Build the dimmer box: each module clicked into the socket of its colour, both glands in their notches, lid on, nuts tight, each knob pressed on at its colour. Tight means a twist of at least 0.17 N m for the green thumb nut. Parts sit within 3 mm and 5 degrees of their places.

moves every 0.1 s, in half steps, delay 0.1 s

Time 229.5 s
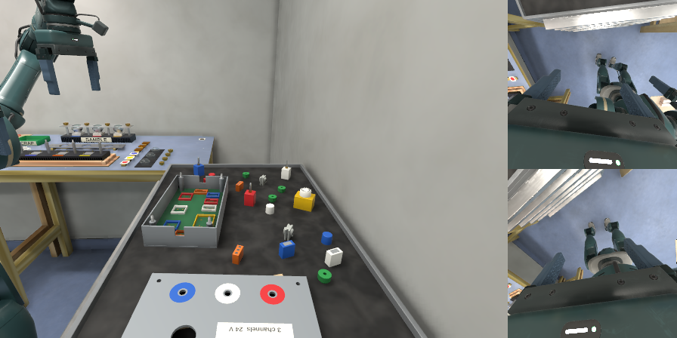C522 R380547361500600501478501403110e366505287 L394522421499600500477499403110e344495468

hold
E510507
E533523
E560542
E575552
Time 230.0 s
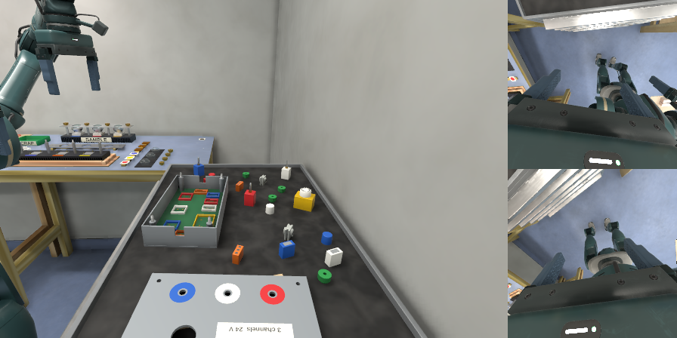C522 R380547361500600501478501403110e366505287 L394522421499600500477499403110e344495468

E568547
hold
hold
hold
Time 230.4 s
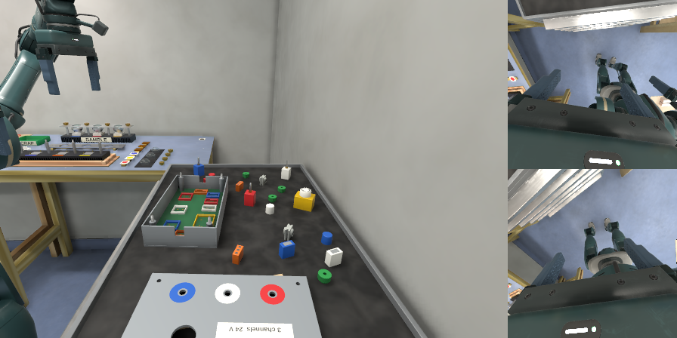C522 R380547361500600501478501403110e366505287 L394522421499600500477499403110e344495468

hold
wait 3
R500498500 L500498500
R500490500e500490500 L500490500e500490500
R500482500e500482500 L500484500e500482500
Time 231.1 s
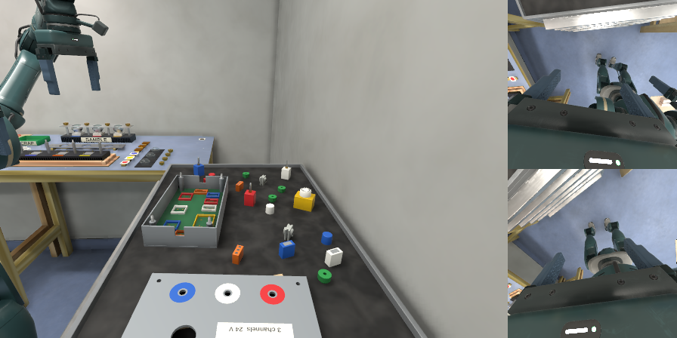C522 R380547361500600501478501403110e366505287 L394522421499600500477499403110e344495468

R500484500e500484500 L500484500e500484500
hold
hold
hold
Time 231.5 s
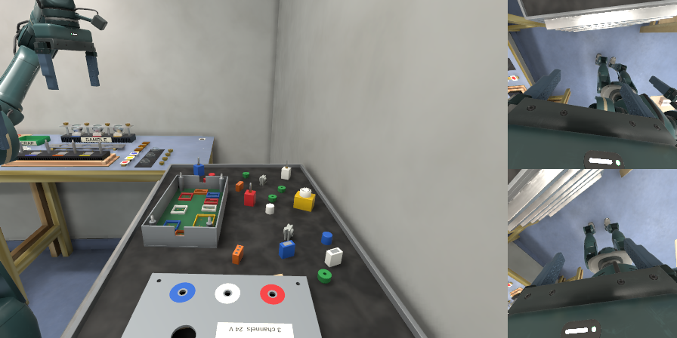C522 R380544361500600501478501403110e366503287 L394520421499600500477500403110e344493468

hold
hold
B503502493
B507507481
B514512465
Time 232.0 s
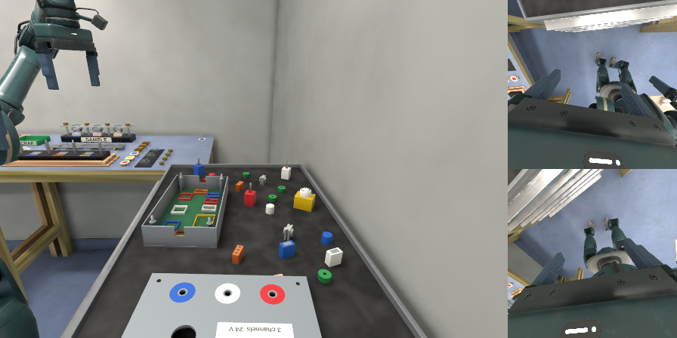C522 R380544360500600501476501403110e366503287 L395519420499600500475500403110e345493468

B519517451
B524521439
B528523431
B530524426
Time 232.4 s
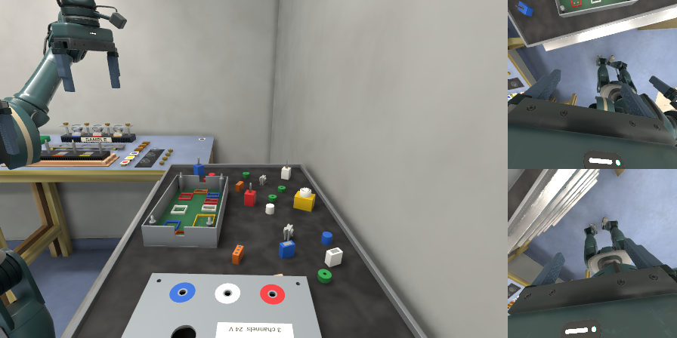C522 R389545355500600501462501407110e364503285 L413520411499600500461500408110e367493467

B531525424
B530524426
B528523431
B524520440
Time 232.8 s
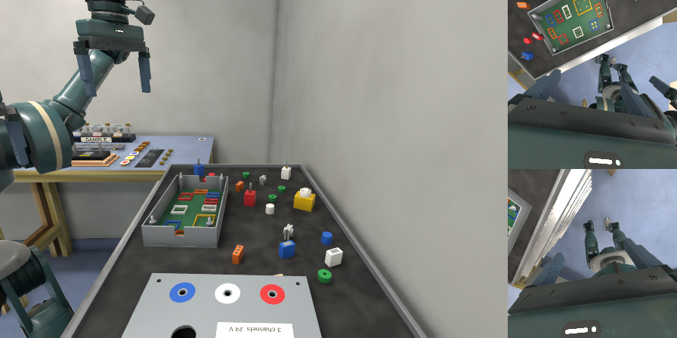C522 R400545344500600501443501418110e360503281 L436520394499600500442499418110e403493458

B519516451
B513511464
B507507479
hold
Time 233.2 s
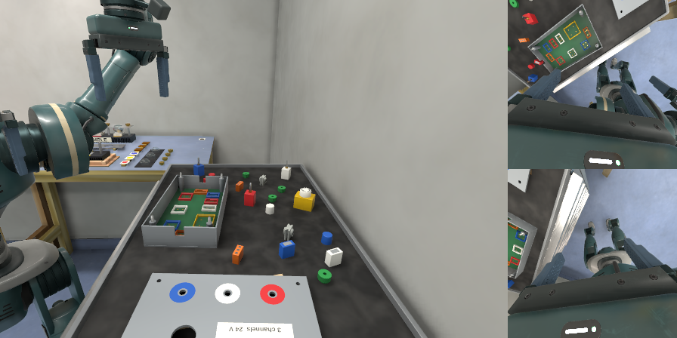C522 R405545336500600501433501425110e357503279 L447520382499600500433499426110e426493448

hold
hold
hold
hold
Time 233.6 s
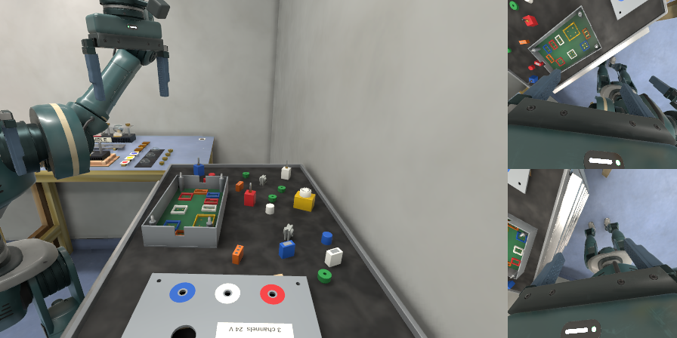C522 R405544336501600501433501426110e357503279 L447520381499600500432500427110e427493447

hold
hold
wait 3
L502500504500498498500
L509500512500494496500
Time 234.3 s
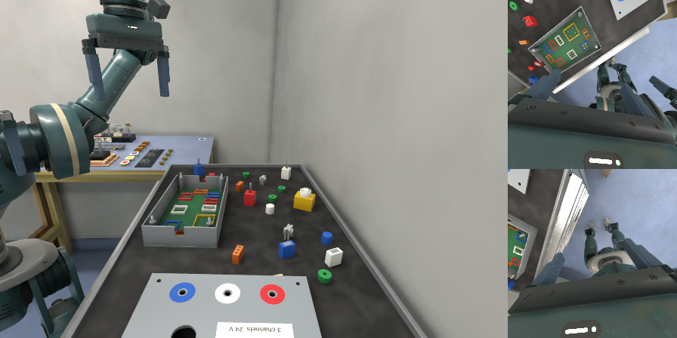C522 R405545336501600501432501426110e357503279 L448520381499600500432499427110e427493447

L513500521502488496500e487500511
L520500531502482494500e479498515
L524500539501476490500e473500521
L527502551501472488500e471504526
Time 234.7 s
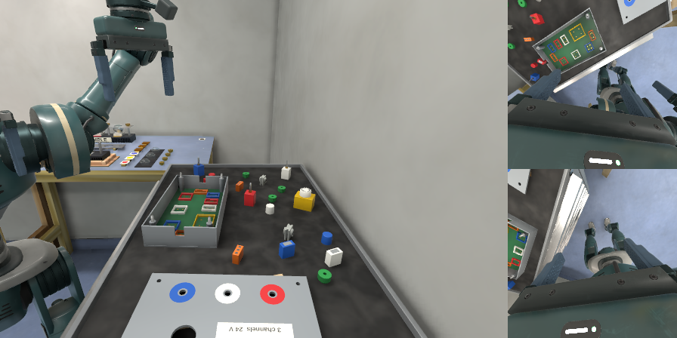C522 R405545336501600501432501426110e357503279 L450520385502600501438502422110e425493449

L529502563503466488500e466508530
L532504572503462488500e462510534
L532506582501458488500e458514538
L531510593501456488500e454520542
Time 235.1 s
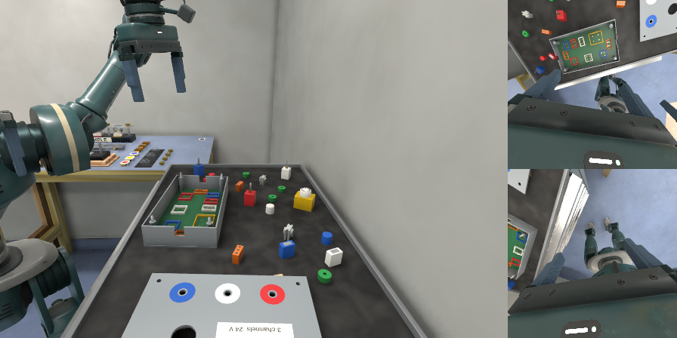C522 R405545336501600501432501426110e357503279 L456520397510599504458508409110e418495456

L527514603501454488500e452526543
L522520611499452488500e450532545
L516528615497452490500e448538547
L510538616498452494500e450544545
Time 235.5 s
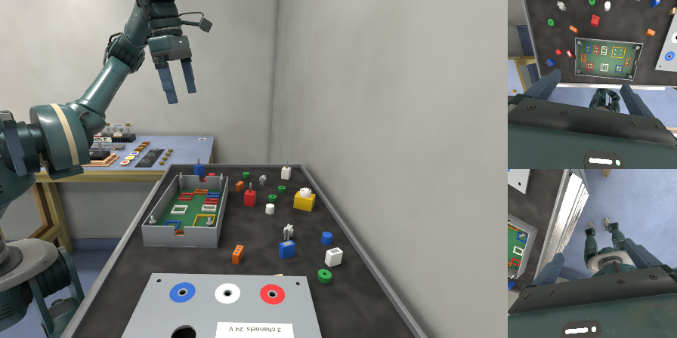C522 R405545336501600501432501426110e357503279 L462523417516598508491509401110e409500465

L504548616496452496500e452548543
L498556612494452498500e454554540
L494564606494454500500e458560538
L489574597494458504500e464564534
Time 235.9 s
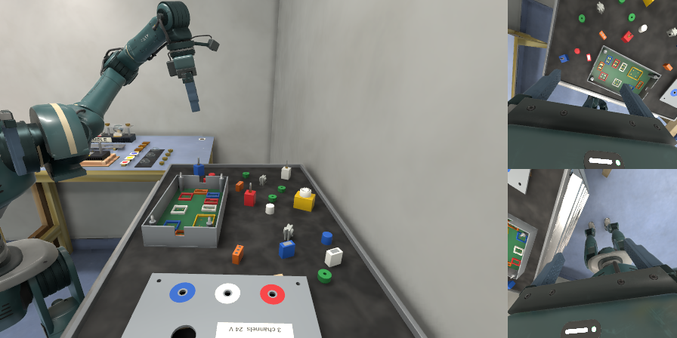C522 R405544336501600501432501426110e357503279 L464533441517598509525505403110e398511474

L484580585494462506500e468564530
L484582571492466506500e469568528
L483584559492468506500e473564521
L483582549492472506500e479562517
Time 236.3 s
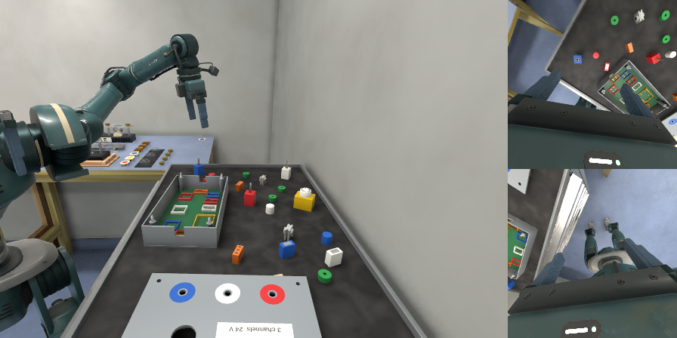C522 R405544336501600501432501426110e357503279 L461549458511599508551501414110e392524481

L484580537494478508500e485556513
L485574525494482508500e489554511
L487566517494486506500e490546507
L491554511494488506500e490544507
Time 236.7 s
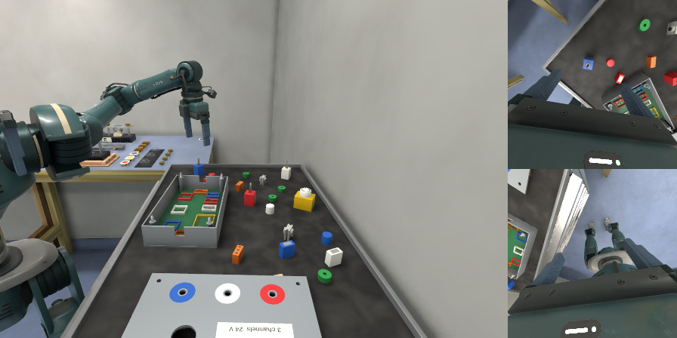C522 R405545336501600501432501426110e357503279 L458566467504600504565500424110e388537484

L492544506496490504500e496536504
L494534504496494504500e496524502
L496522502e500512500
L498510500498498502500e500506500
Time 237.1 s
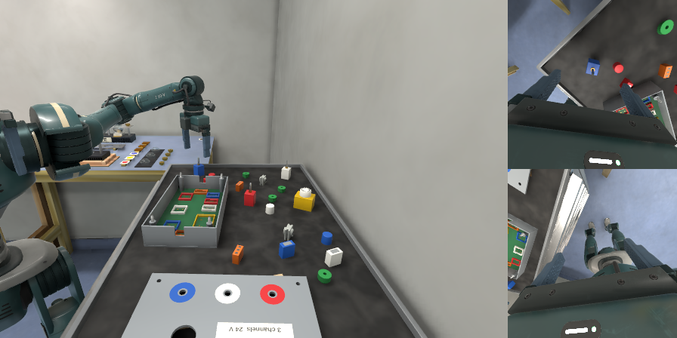C522 R405544336501600501432501426110e357503279 L456576468501600500570500429110e386544485

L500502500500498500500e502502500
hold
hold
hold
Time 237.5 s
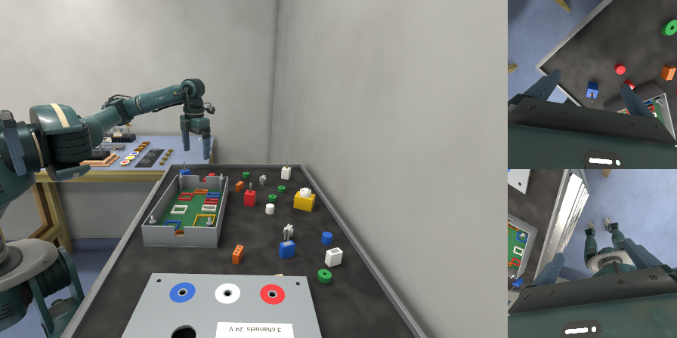C522 R405544336501600501432501426110e357503279 L456577468500600500571500429110e386545485

L493498490500500500460
L489498481500500500460
L485498475500500500460
L485496473500500500460
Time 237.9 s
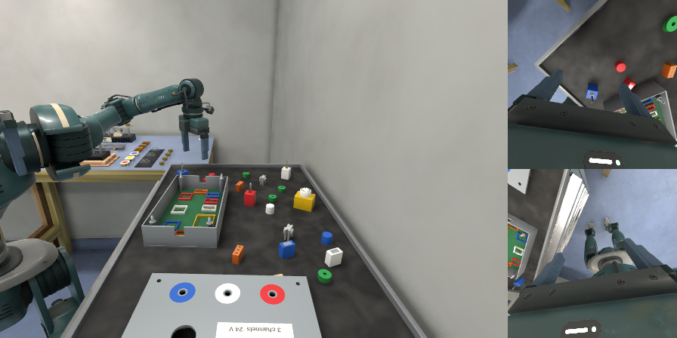C522 R405545336501600501432501426110e357503279 L455577466500600500571500429099e386545485

L482496471500500500460
L482498471500500500460
L485498473500500500467
L487498477
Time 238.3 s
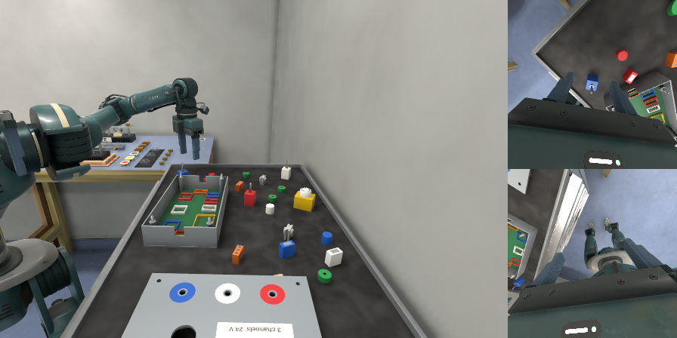C522 R405545336501600501432501426110e357503279 L451576461500600500571500429063e384545484

L491498486
hold
hold
hold
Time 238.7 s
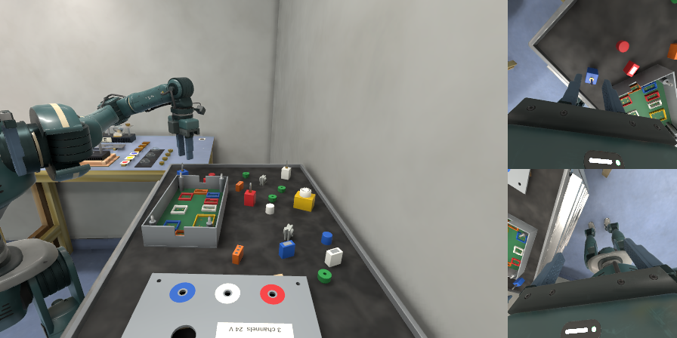C522 R405545336501600501432501426110e357503279 L450576458500600501571500429039e383545484

L496504492
L489510485498498500500
L487522479
L487536479500498500500e488518501
L491548486e486522501
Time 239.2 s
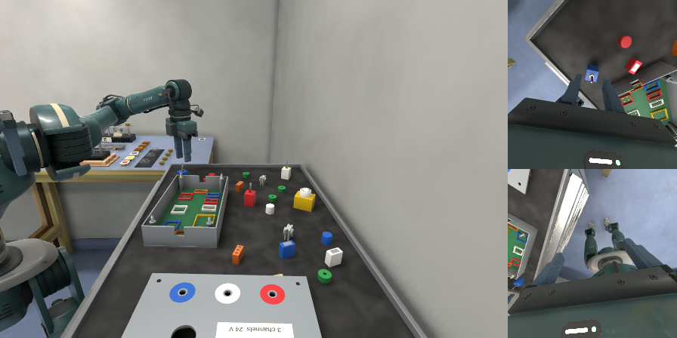C522 R405545336501600501432501426110e357503279 L448578455500600500571500430039e382545484

L496552496e488520499
L498544500
L500528500
L500514500
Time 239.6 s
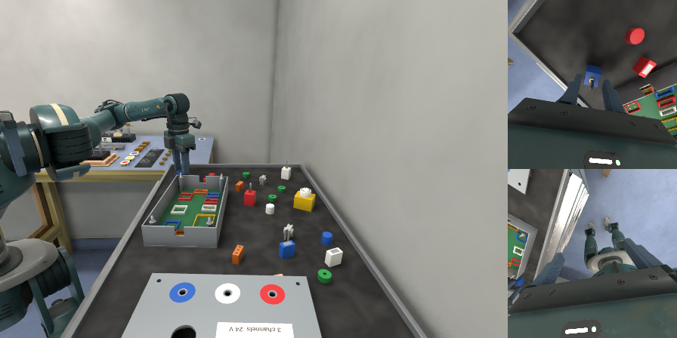C522 R405545336501600501432501426110e357503279 L447588453500600500572500430039e380549484

hold
hold
L500500500500500500475
hold
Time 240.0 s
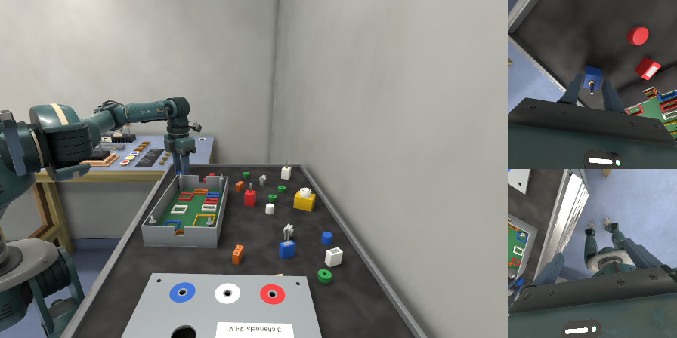C522 R405545336501600501432501426110e357503279 L447590453500600500572500430039e379550484

hold
hold
hold
hold
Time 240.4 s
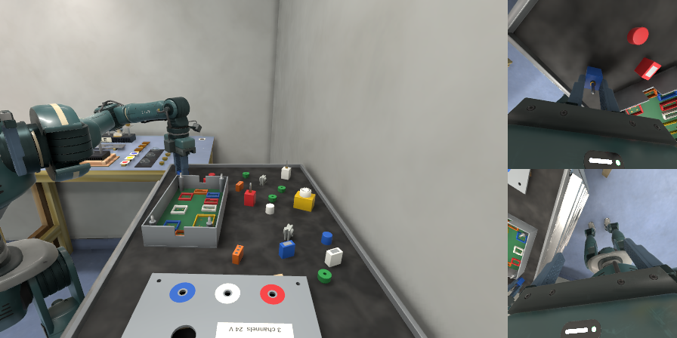C522 R405545336501600501432501426110e357503279 L447590453500600500572500430026e379550484

L500486500
L500468500
L502440498
L503420490500502500500
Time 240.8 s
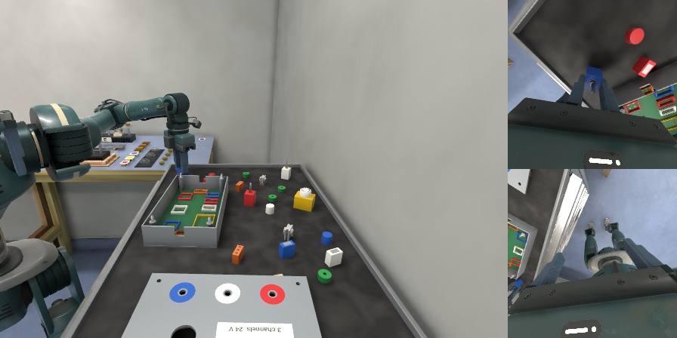C522 R405545336501600501432501426110e357503279 L446585453500600500572500430026e380549484

L506422458498514498500
L508442421496526494500e558490505
L513468395494534492500e574492502
L514488383492536492500e570472498
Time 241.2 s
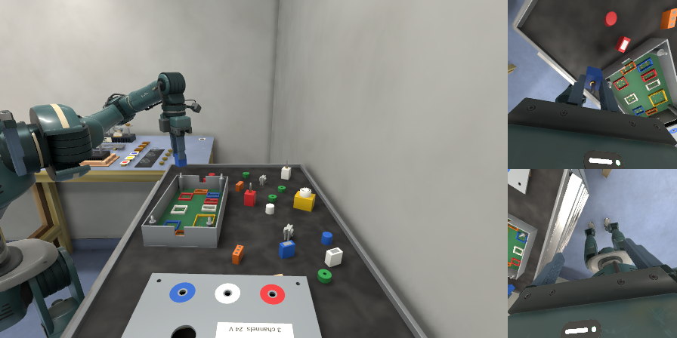C522 R405545336501600501432501426110e357503279 L448571443503600499563497422026e388544485

L514500379490538495500e580474494
L512502377488540495500e595488487
L514502377488540497500
L514502377490538499500
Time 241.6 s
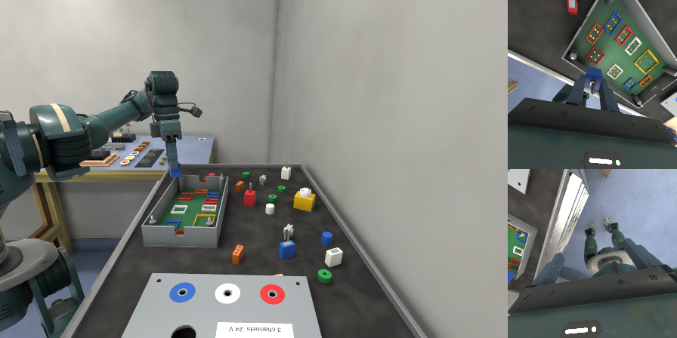C522 R405545336501600501432501426110e357503279 L450571418506599491539490408026e405540483

L514502377494538500500
L514502379498538502500
L512512389502536502500
L509522407508530502500
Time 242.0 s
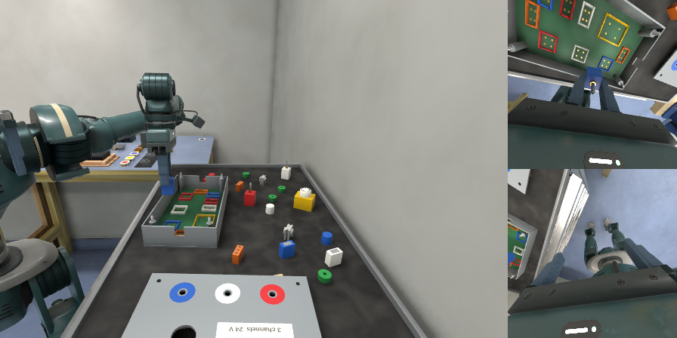C522 R405544336501600500432501426110e357503279 L452571396502599487516487402026e435542472

L503528440514518501500
L501528472516508501500e551526443
L500524492512502499500e523508473
L500516500508502500500
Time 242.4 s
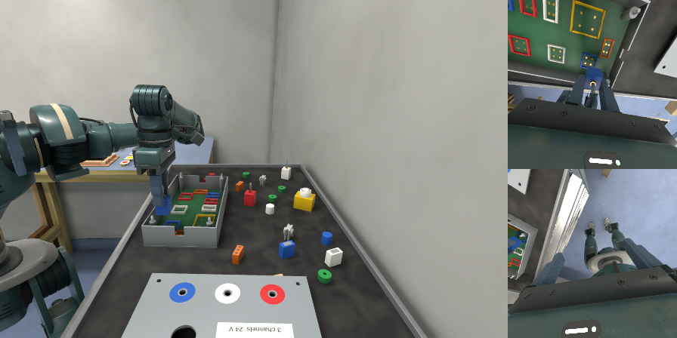C522 R405544336501600501433501426110e357503279 L454577383500600497501497400026e455551454

L500510502
L500506500502500500500
L500504500
hold
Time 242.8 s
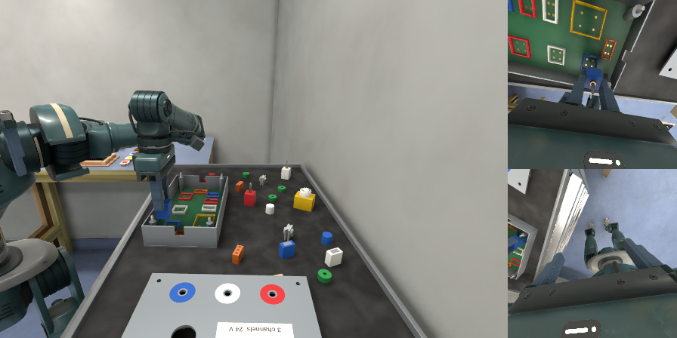C522 R405545336501600501432501426110e357503279 L454579383500600500501500400026e456551453

hold
hold
L504502506
L509504510
L513504513
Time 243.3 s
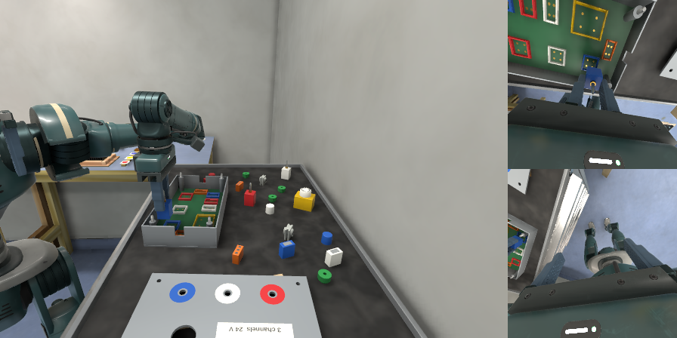C522 R405545336501600501432501426110e357503279 L454579383500600500501500400026e455551453

L513502511
L508500508
hold
hold
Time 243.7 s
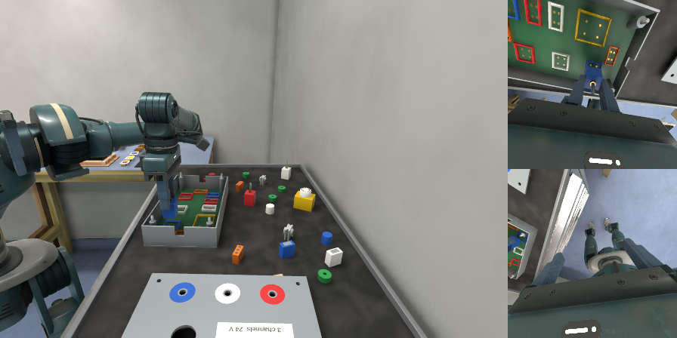C522 R405545336501600501432501426110e357503279 L456579385500600500501500400026e453550456

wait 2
L500510500
L500526500
L500536500
L500538500
L500534500500502500500
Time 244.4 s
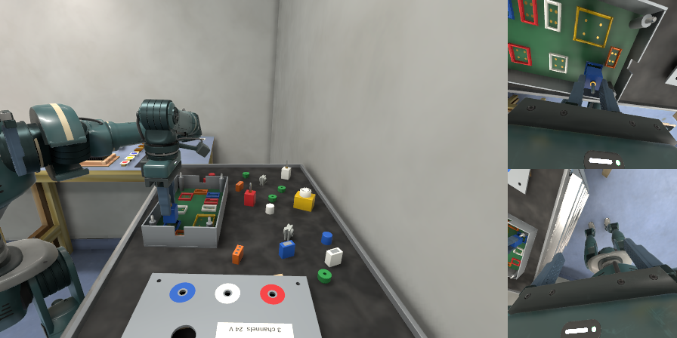C522 R405545336501600501432501426110e357503279 L456584385500600500501500400026e452550457

L500530500
L502532502
L502532502
L502536502
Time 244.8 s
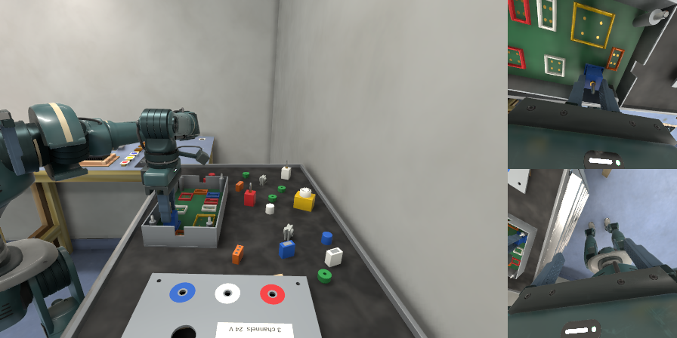C522 R405544336501600501432501426110e357503279 L456587385500600500500500400026e451550459

hold
hold
L502534502502500502500
hold
hold
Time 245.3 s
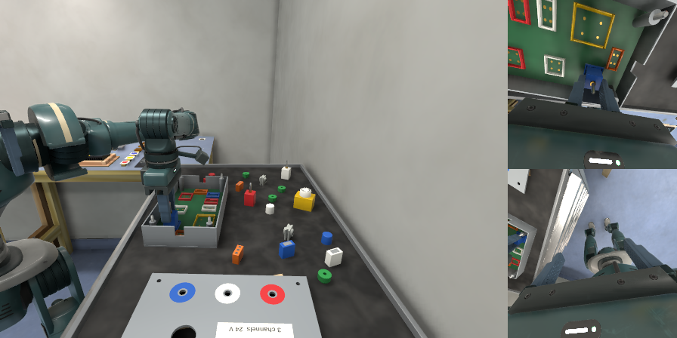C522 R404545336501600501432501426110e357503279 L456587385501600499500499400026e451550459

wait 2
L504506502
L502508502502500502510
L502508502500500502506
L500504502
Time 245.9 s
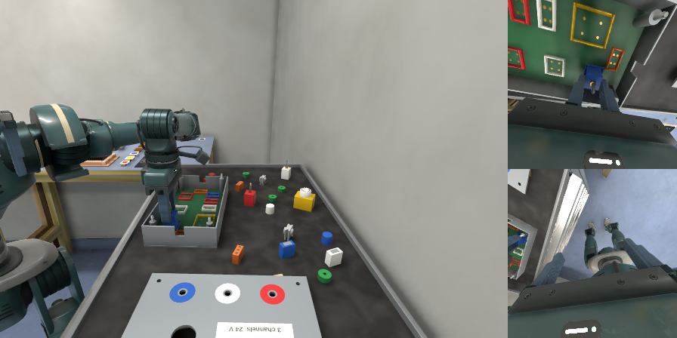C522 R405545336501600501432501426110e357503279 L456588385500600500500500400031e451550458

L500486500
L500468500
L504444502492500498500
L513424509484502497507
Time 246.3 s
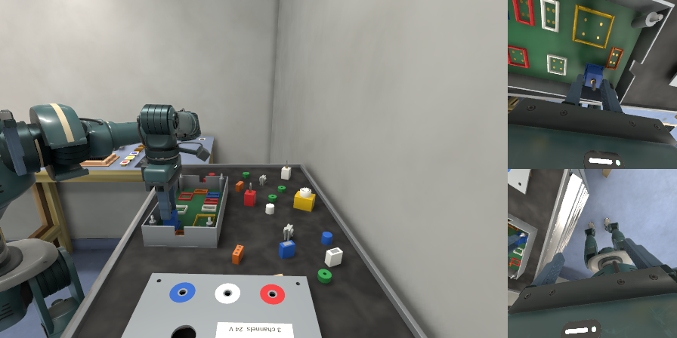C522 R405544336501600501432501426110e357503279 L456584385500600499500499400032e452550458

L540432532484506495500
L569456552488510493500
L588480567494514492500
L594494571500514492500
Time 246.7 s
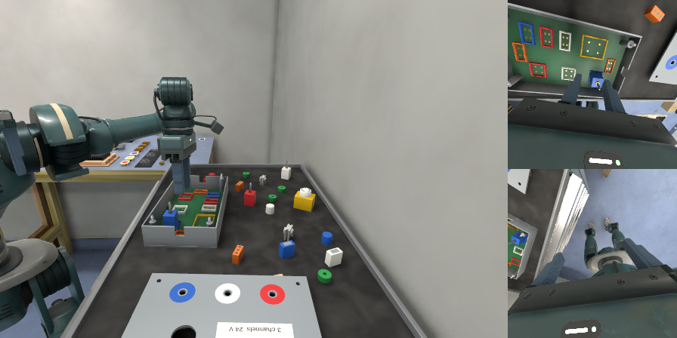C522 R405544336501600501432501426110e357503279 L466572393504599488495488401039e445546465

L594500571504514492500
L594502571506514492500
L594504573508514494500
L592504571508514494500
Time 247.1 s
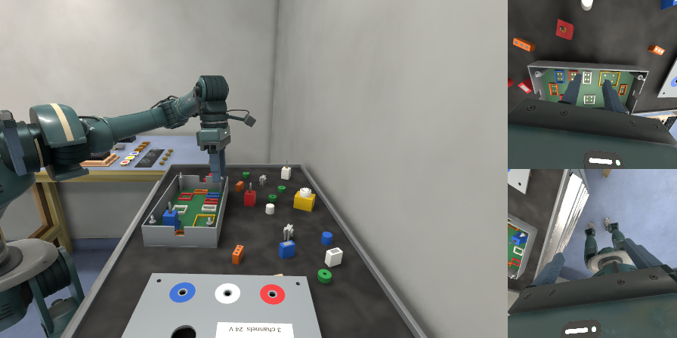C522 R405544336501600501432501426110e357503279 L486571407507599489484490402039e439543470

L583514562510514499500
L571524552512512505500
L546532532515508509500
L521530513513504511500
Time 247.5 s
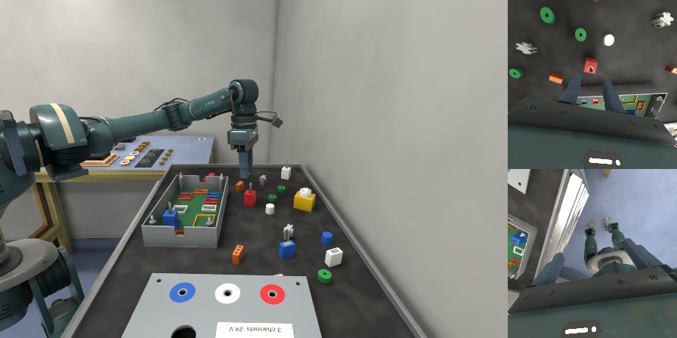C522 R405544336501600501432501426110e357503279 L502574420505600494475496403039e442544467

L506522502508500508500
L502514498504500504500
L500508498502500502500
hold
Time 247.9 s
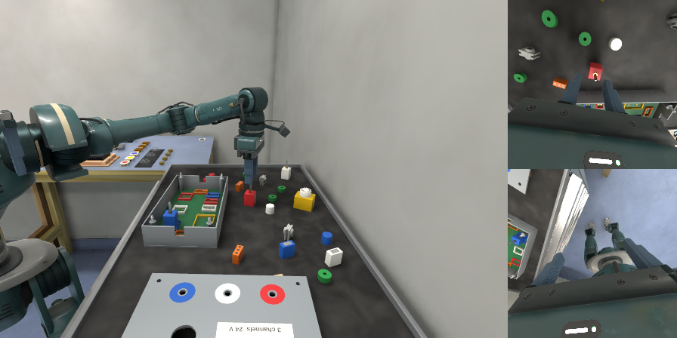C522 R405544336501600501432501426110e357503279 L504578420500600499474499403039e446546464

hold
hold
L498510494500498500500
L495524490500496500500
L498542492
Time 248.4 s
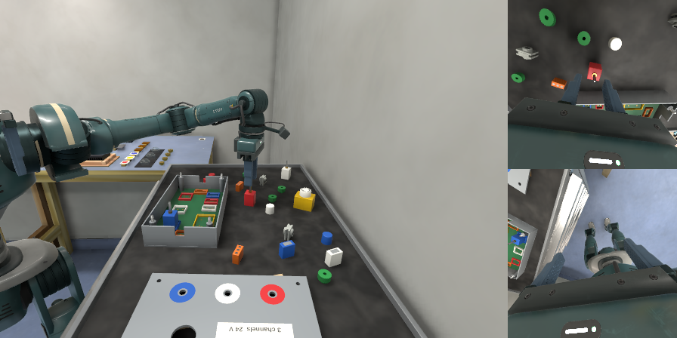C522 R405544336501600501432501426110e357503279 L503580419500600500475500403039e446547463

L498552498500498500500
L498548500
L500534500
L500518500
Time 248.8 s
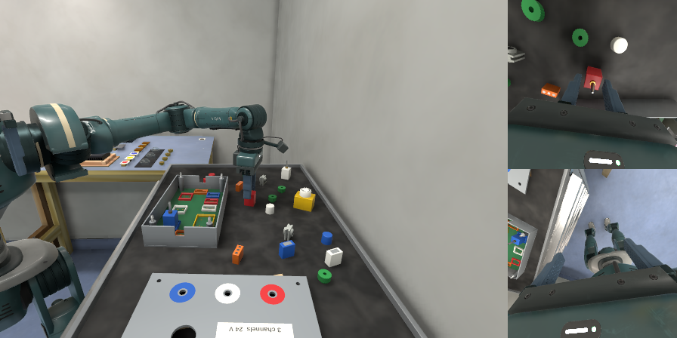C522 R405545336501600501432501426110e357503279 L503588419500600500477500403039e445546465

hold
hold
L500500500500500500475
hold
hold
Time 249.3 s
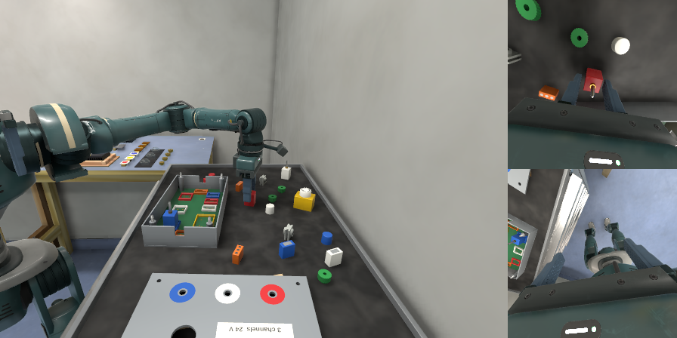C522 R405545336501600501432501426110e357503279 L503591419500600500477500403039e444545465

hold
hold
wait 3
L500486500
L500466498500500498500
